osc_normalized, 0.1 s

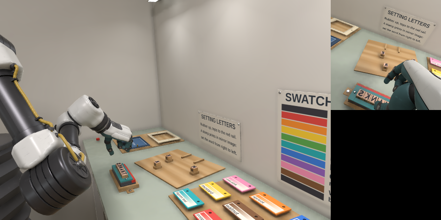R 333 -354 115, 33 18 -93, 50 -87 0, 26, tips 17 19 124, 16 75 125, 7 44 68, -10 40 60, -22 40 54. Base. Camera -500 -644 409, 97 14 -18, 12 -99 -7

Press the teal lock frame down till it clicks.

[0.000, -0.003, 0.041, 0.000, 0.000, 0.000, -0.17, 0.000, 0.000, 0.000, 0.000, 0.000, 0.000, 0.000, -0.001, 0.008, 0.001, -0.007, 0.003, 0.000, 0.000, 0.000, 0.000, 0.000, 0.000]
